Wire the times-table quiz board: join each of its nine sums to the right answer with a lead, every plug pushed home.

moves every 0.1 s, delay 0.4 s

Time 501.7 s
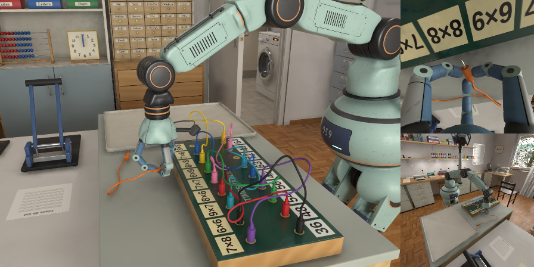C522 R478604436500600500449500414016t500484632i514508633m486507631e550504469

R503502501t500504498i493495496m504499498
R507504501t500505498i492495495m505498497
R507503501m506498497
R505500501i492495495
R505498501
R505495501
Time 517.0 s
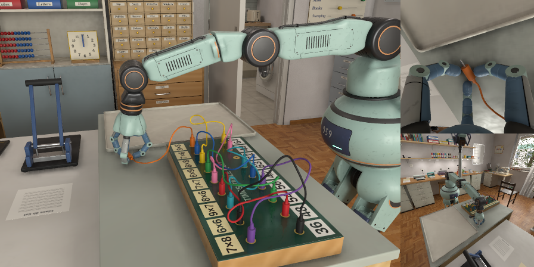C522 R450611469486599504584514448027t500479633i518511632m481511632e542531485

Ri503501502m500500501
hold
Rt500505500i498499502m504498501
Ri497499502
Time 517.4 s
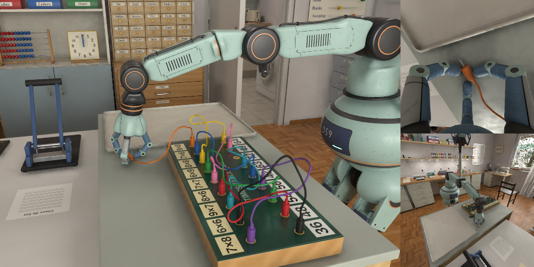C522 R451611469486599504584514448026t500479633i518510631m481511632e542529485

Rt500505500i497499501m504498500
Rt500504500i496498501m504497500
Rt500499500i501501501m504497500
Rm504497500
Rt500501499i499500500m501500499
Rt500504498i496498499m503499498
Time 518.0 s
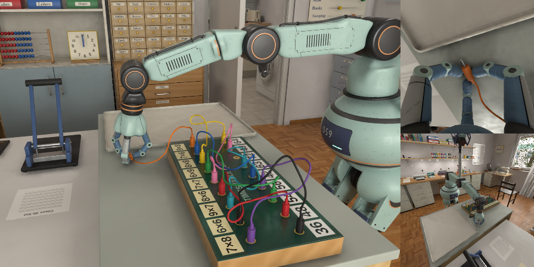C522 R451611469486599504584514448018t500483633i515509632m485509633e542529485

Rm503499497
R499499500
R499496500
R500493500i496498498
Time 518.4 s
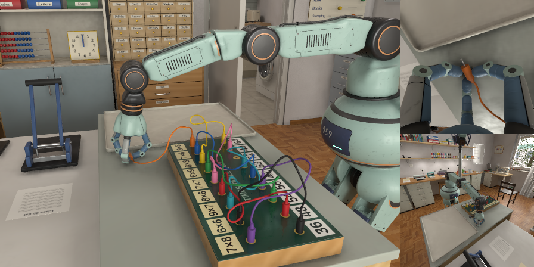C522 R451611469486599504584514448017t500483633i515509632m487507633e542529485

R500489500m502500499
R500483500
R500477500499500499500
R501468500499501499500i496498497
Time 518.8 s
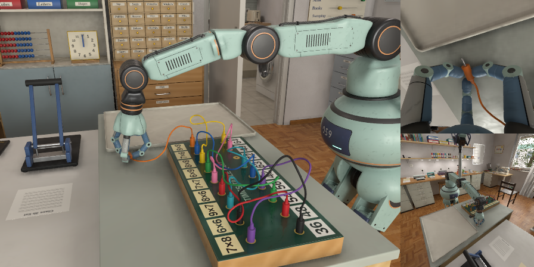C522 R451610469486599504584514448015t500485632i515509633m488506631e542529485

R502464500498505499500
R504466499496521498500
R507471499495538496500
R510476498495544495500
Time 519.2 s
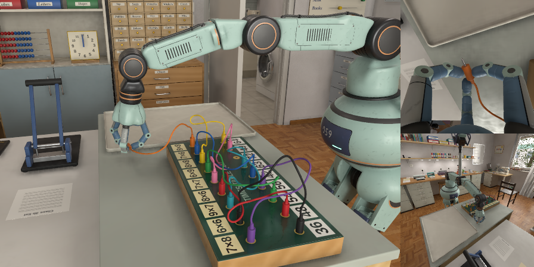C522 R451602469487599504584513447014t500485632i515509632m488506631e542522486

R513480497495546495500
R518488496497547494500
R523496494499547493500
R525502493499546495500t500501500i495498497m503501500
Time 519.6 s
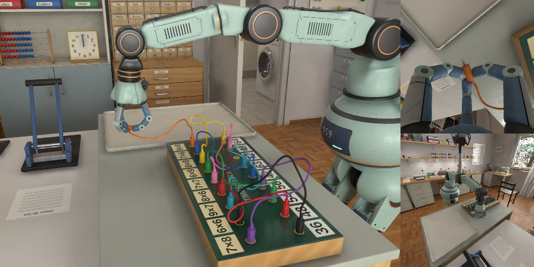C522 R452589469491600502565508424014t500485632i515509632m488506631e542516486

R525505494499545499500
R522513496499534501500
R515521496500520501500
R506531497500510500500
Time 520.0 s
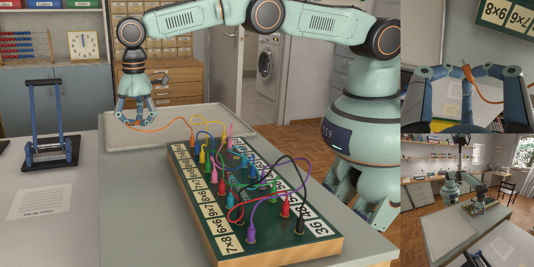C522 R461583467502600501492501400014t500485632i515509632m488506631e544509485

R501537499500503500500
R499535501500500501500
R500526500
R500515500500500501500
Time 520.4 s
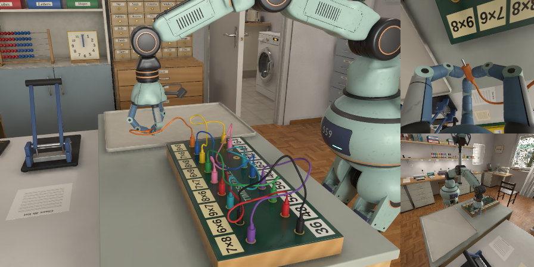C522 R469590465501600500450501413014t500485632i515509632m488507632e548496485

hold
hold
hold
hold
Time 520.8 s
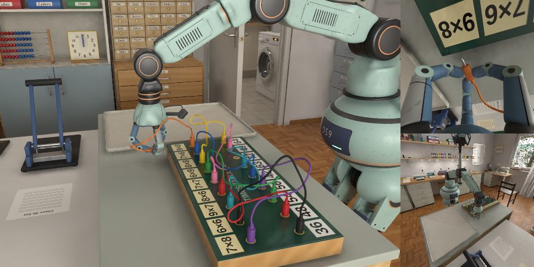C522 R469604465501600500449500414014t500485632i514509632m488507632e546503484

R505501501t500502498i493497495m505499497
R509503502t500503498i492496495m507499496
R508502502i492496495
R506500502
R505498501m506499497
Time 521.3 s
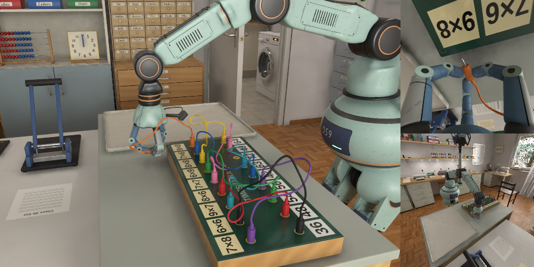C522 R469604465500600500449500414014t500485632i514509632m488507632e545503484

R505495501
R504494500
R503494500
R503495501
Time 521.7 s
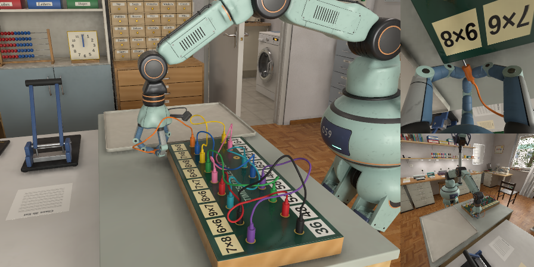C522 R472605466500600500449500414013t500487631i514509631m489507632e546499484

R504494501
R505494501
R506495501t500504497i493495496m505497497
R507497501
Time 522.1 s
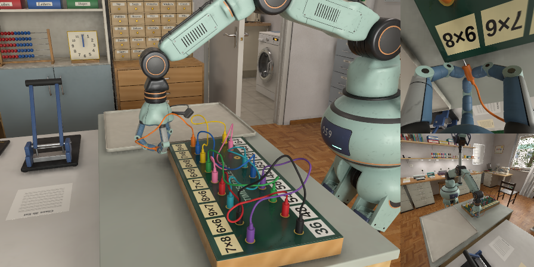C522 R473602466500600500449500414013t500486632i514509631m489507631e547497484

R508497501
hold
Rt500500499i495498497m504500498
hold
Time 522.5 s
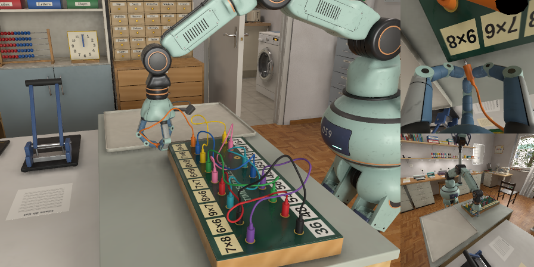C522 R474600466499600500449500414014t500486632i514510632m489507631e548494485

Rt500501500
Rt500500501m505500498
R498500501500498500500t500501500i494498496m506499497
R489498502500491500500t500502499i493498495m507498496
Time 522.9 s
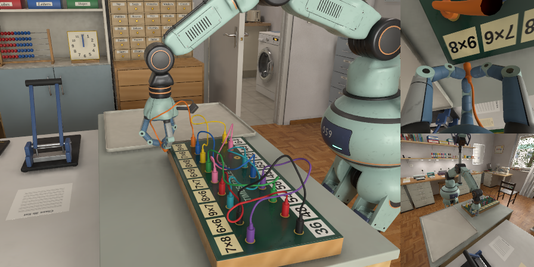C522 R476599467500600500449500414010t500488630i513507632m489505631e549492485

R481496506500484500500i492498495
R480494519500479500500
R482492532500476500500i494497497
R485490539500476500500
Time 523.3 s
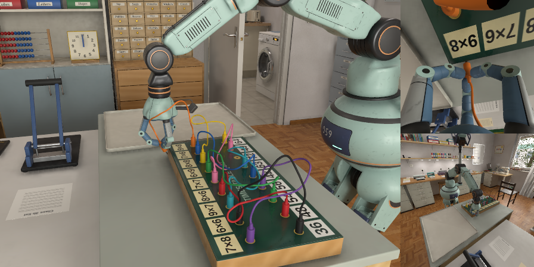C522 R475599467500600500451500413010t500487631i513507631m490505631e549492485

R488489540500476500500t500503498
R492484536500476500500m505497496
R497477530501477500500
R504474519501483500500m505496496
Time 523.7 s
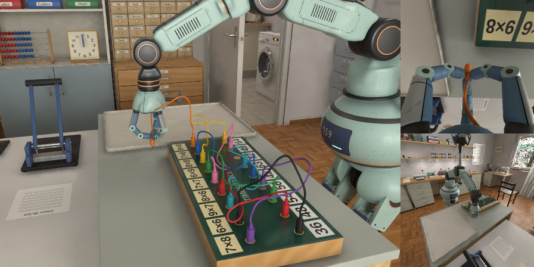C522 R468597474500600500477500403009t500487631i511508630m491506630e546498489

R508476507500489500500i496497497
R505485501
hold
Rt500507497i494495496m506496496
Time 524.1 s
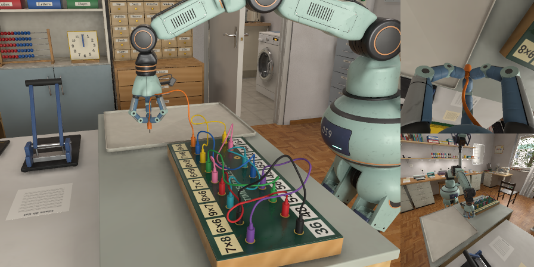C522 R464588491500600500516500401009t500487632i511507631m491506630e545496497

hold
R501500500
hold
R500500500500499500500t500507495i492495495m508496495
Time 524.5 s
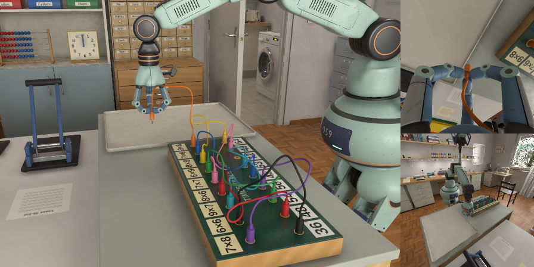C522 R466583492500600500523500403009t500486632i511507631m491505630e548490498

hold
hold
hold
hold
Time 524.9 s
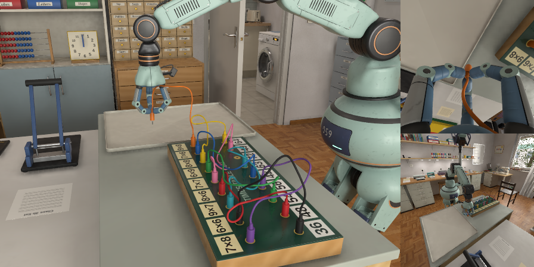C522 R466583492500600500523500403008t500487633i512506631m491505631e548490498

hold
hold
hold
hold
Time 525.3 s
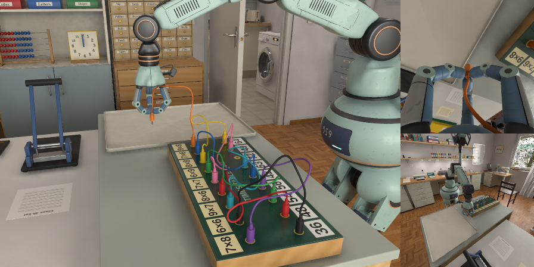C522 R466583492500600500523500403008t500488633i512506632m491506631e548490498

hold
R502489500
R504477501
R508464502
R514457503500502500500
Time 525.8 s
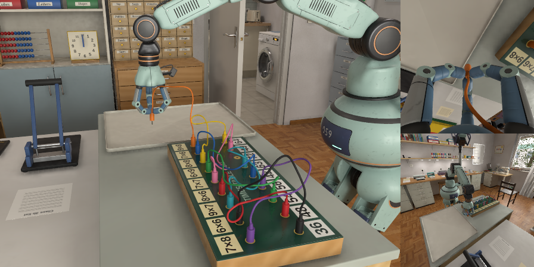C522 R466583492500600500523500403008t500488632i512506632m491506631e548490498

R529457505500511500500
R544465507500520500500
R555475509500524500500
R561485510500526499500
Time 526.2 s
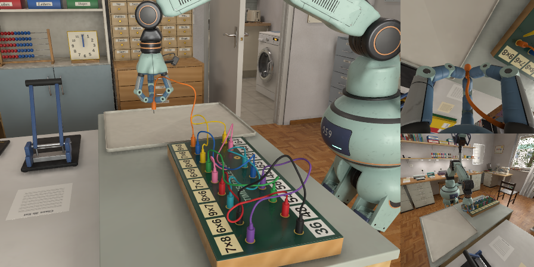C522 R468571492500600500523500403008t500488632i512506632m491506631e550484499

R564494510500527499500
R564499507500527499500
R561500498500529499500
R553500485500531499500
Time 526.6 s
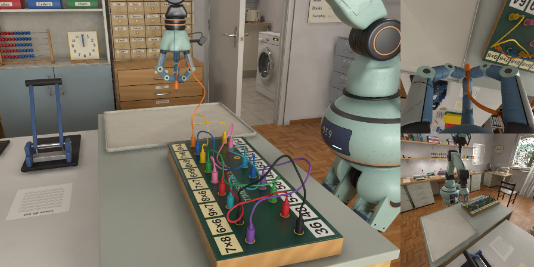C522 R485558495499600500499500400008t500488632i512506632m491506631e566462500

R538501467499533499500
R523501451499532499500
R512501441500531499500
R506500437499530500500
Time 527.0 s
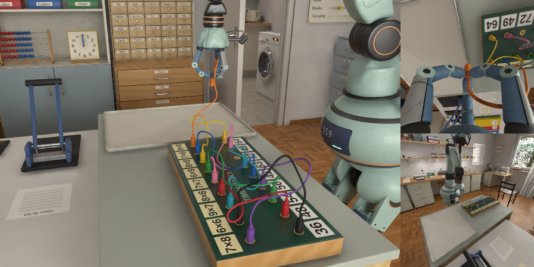C522 R515556497499600500453500412008t500488632i512506632m491506631e586446501

R504500439499528500500
R503500445499525500500
R502501456499519500500
R501501469499514500500
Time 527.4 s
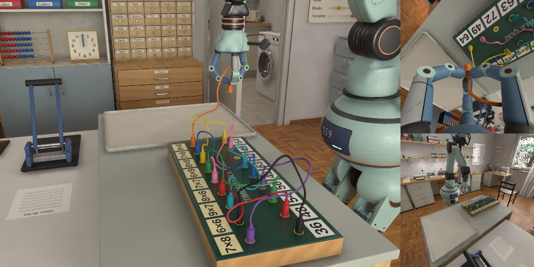C522 R524557476500600501417500443008t500488632i512506632m491506631e594443495

R500500484
R499500495499502500500
R500500500
R500500501499500500500
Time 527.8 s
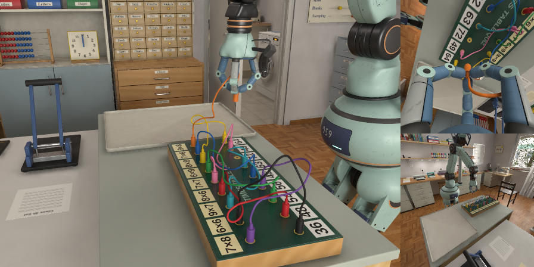C522 R526557454500600501404500474008t500488632i512506632m491506631e592445487

hold
hold
R504506498
R508513496
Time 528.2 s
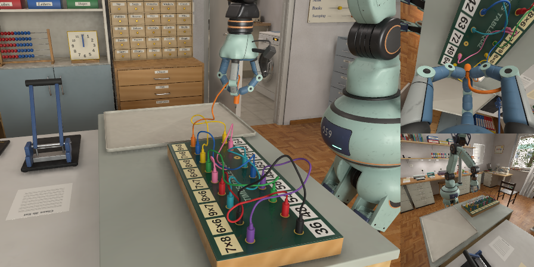C522 R526557452500600500403500478008t500488632i512506632m491506631e591446486

R507522497
R504530498
R501535499
R501537500
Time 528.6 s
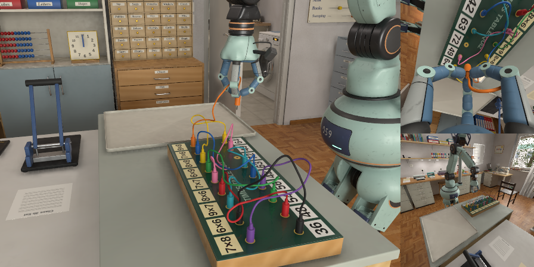C522 R527558451500600500403500478008t500488632i512506632m491506631e591446486

R500535500
R499531501
R498524503
R497518504
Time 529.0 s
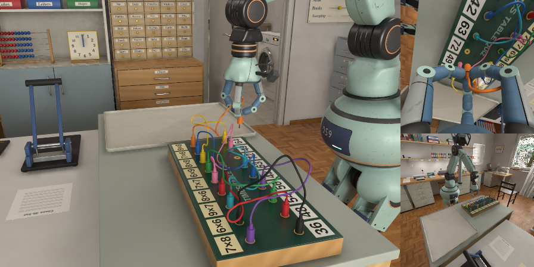C522 R529572450500600500402500478008t500488632i512506632m491506631e586449482

R498509502
hold
R500500500
hold
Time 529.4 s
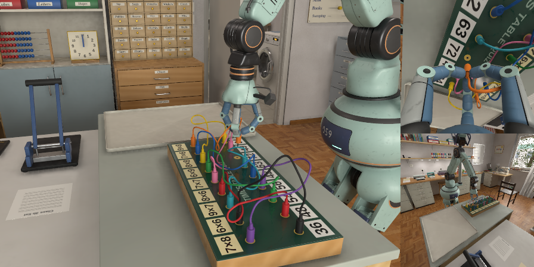C522 R528584451500600500402500478008t500488632i512506632m491506631e579455479

R500501500
R502504499500500499500
R503507498
R502508499
R501507500
R500504500
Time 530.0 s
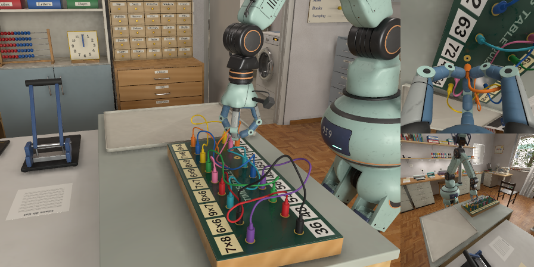C522 R528586452500600500402500478008t500488632i512506632m491506631e578456479

hold
hold
R499503500
R499505500
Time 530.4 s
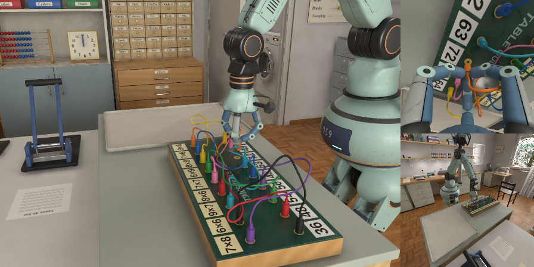C522 R529589451501600500402501478008t500488632i512506632m491506631e576458478

R499505501
R499504501
R499503501
R500503500
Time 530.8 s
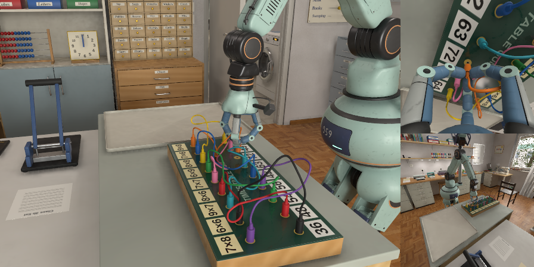C522 R529590451500600500403500478008t500488632i512506632m491506631e576458477

R500503500
hold
R500502500
hold
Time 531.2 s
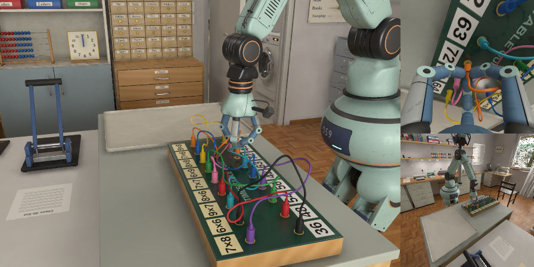C522 R528592451501600500403501478008t500488632i512506632m491506632e575459477

hold
R500504500t500511492i485492489m514491489
R500507500t500517487i478488480m521487480
R500509500t500519486i477487478m522487478
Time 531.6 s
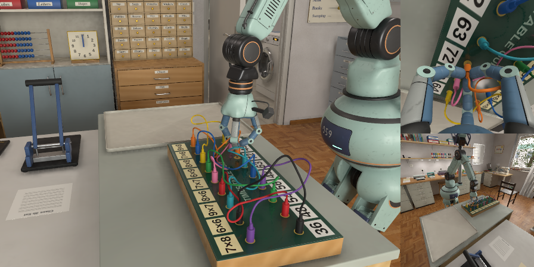C522 R528592451500600500402500478008t500488632i512506632m491506631e575460477

R500509500t500519485
R500510500
R500512500m523486478
R500514500
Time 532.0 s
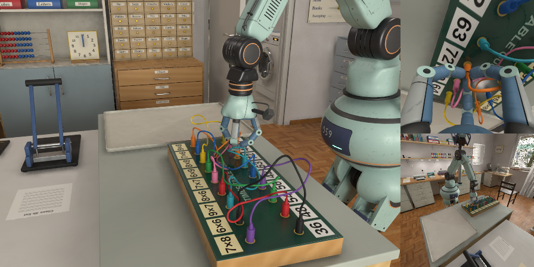C522 R528593451500600500402500478008t500488632i512507632m491506631e574460477

R500512500
R500512499
R500511499
R500508499
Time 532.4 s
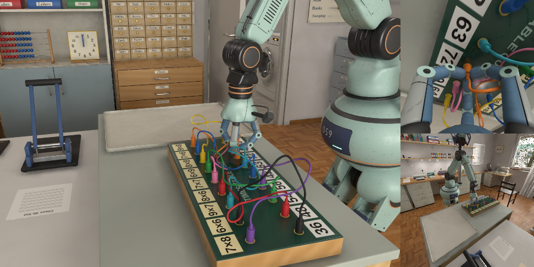C522 R528595451500600500402500478008t500488631i512507632m491506632e573461476

R500504499
R500501499
R500499499
hold
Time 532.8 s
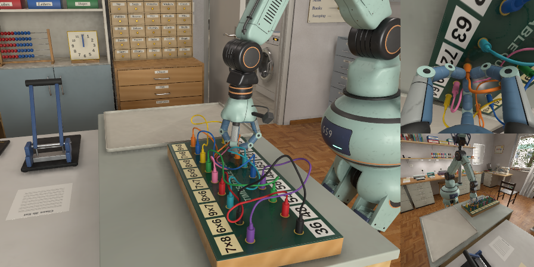C522 R528595451500600500403500478009t500488631i512507631m490506632e573462476

hold
Rt500518486i477486478
Rt500512490i483490485m516490484
Rt500500497i496497495m503498495
Rt500491500i506503500m492504500
Rt500490500i508504500m490506500
R501499500t500490502i509505502m489507502
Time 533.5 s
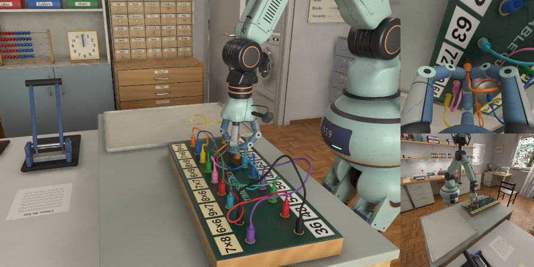C522 R528595451500600500403500478008t500488632i511507632m491506633e573461476

Rt500496501i505503501m494503501
Rm498501500
hold
R500500500
R500498500
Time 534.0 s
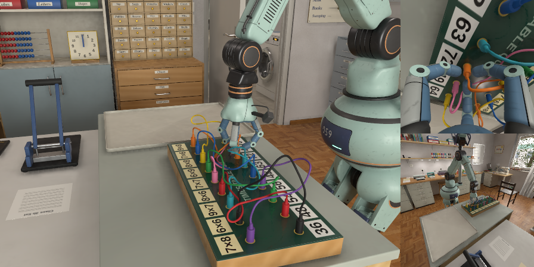C522 R528595451500600500402500478022t500480632i516509632m484509632e573461476

R500492500
R500485500
R500475501
R500466501500499500500
R500462500500495500500
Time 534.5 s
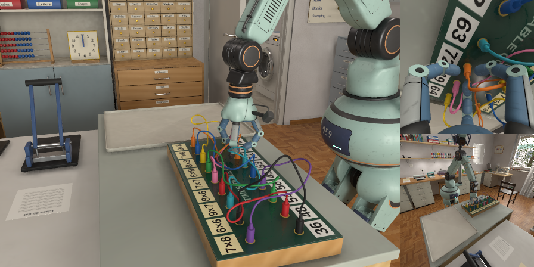C522 R528594451500600500402500478028t500478633i519511633m481511632e574461476

R500459500500490500500
R500457500500481500500
R500455500500474500500i499499500
R500454498500470500500
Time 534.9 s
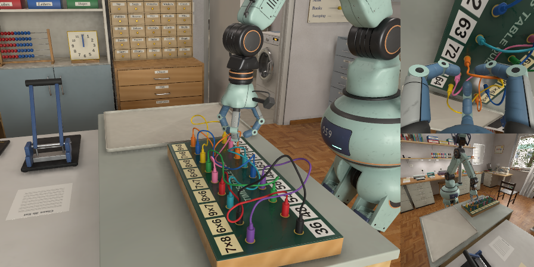C522 R528586451500600500403500478028t500478633i519511633m481511632e579455479

R501456496501470499500
R501459491501470499500
R500462486500470500500
R500466482500472500500
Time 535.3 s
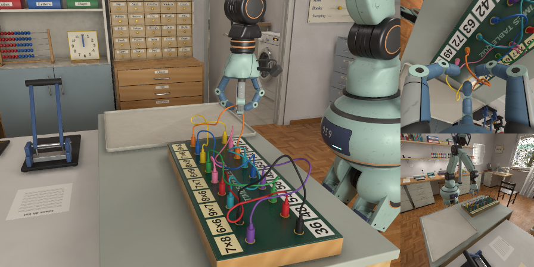C522 R528565451500600499412500452028t500478633i519511633m481511632e589447484

R501471480501475500500
R501478481500480500500
R500486486500486500500
R500493493500493500500
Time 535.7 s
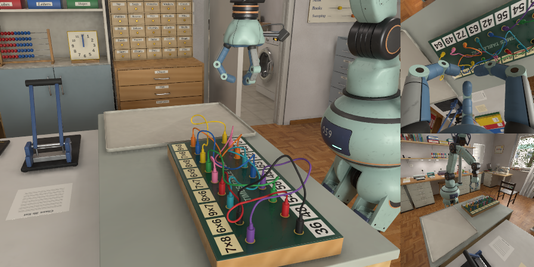C522 R528546447500600499443499418028t500478633i518511633m481511632e596443487

hold
hold
hold
hold
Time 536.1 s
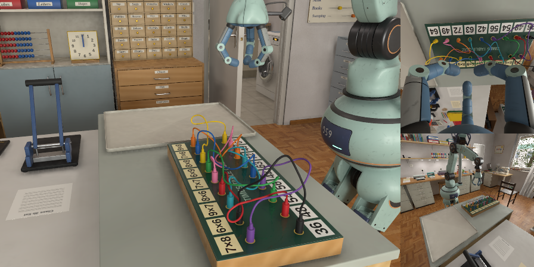C522 R529536440500600500471500404028t500478633i518510633m481511632e597443485

R501505494500494499500
R504510487500488499500
R506517478500481500500
R508522473500475500500
R509525469500470500500
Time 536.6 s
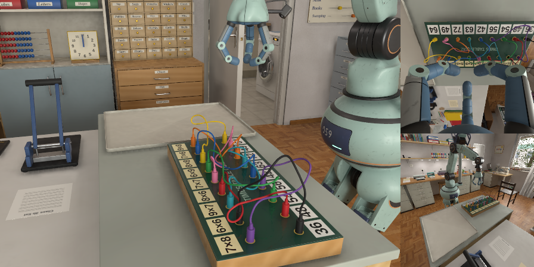C522 R529536439500600500472500404028t500478633i518510633m481511632e598443485

R510525468500469500500
R510525468500469500500
R509526470499470500500
R508529474499474500500
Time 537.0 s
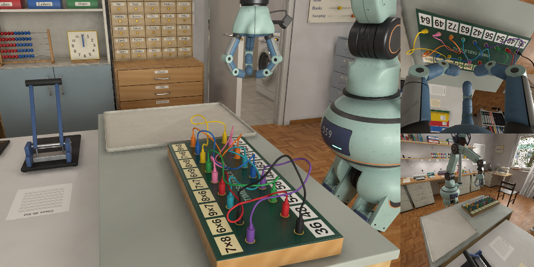C522 R532543431501600500500500400028t500478633i518510633m481511632e595445480

R506533480500480500500
R504535487500489500500
R502535494499496500500
R501529498
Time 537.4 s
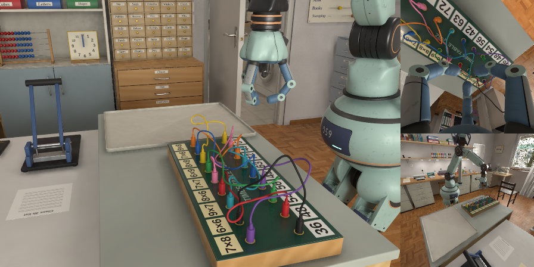C522 R536554417501600500545500411028t500478633i518510633m481511632e591450471

R500521500
R500510500
R500503500
hold
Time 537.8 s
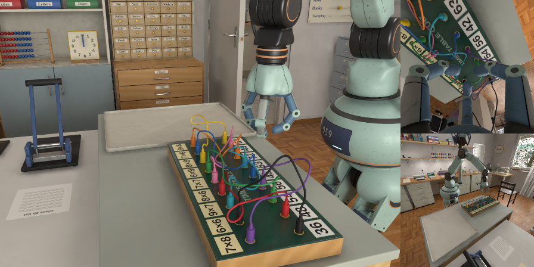C522 R538569411501600500562500421028t500478633i518510633m481511632e587457464

hold
R500507501
R501516501
R502522501
